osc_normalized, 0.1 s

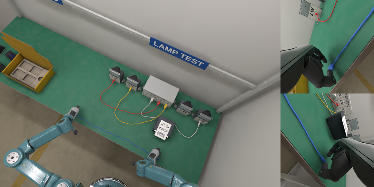R 522 -148 13, 0 -43 -90, 100 -1 0, 12, tips 18 28 107, 18 67 108, 7 44 74. L 519 508 14, -1 43 -90, -100 -1 0, 15, tips 17 -26 106, 17 -68 107, 6 -43 74. Base. Camera 406 10 1289, 34 11 -93, 45 -89 6

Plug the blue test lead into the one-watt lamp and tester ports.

[0.000, -0.001, -0.024, 0.000, 0.000, 0.000, 0.75, 0.000, 0.000, 0.000, 0.000, 0.000, 0.000, 0.000, 0.000, 0.000, 0.000, 0.001, -0.023, 0.000, 0.000, 0.000, 0.67, 0.000, 0.000, 0.000, 0.000, 0.000, 0.000, 0.000, 0.000, 0.000, 0.000, 0.000, 0.000]
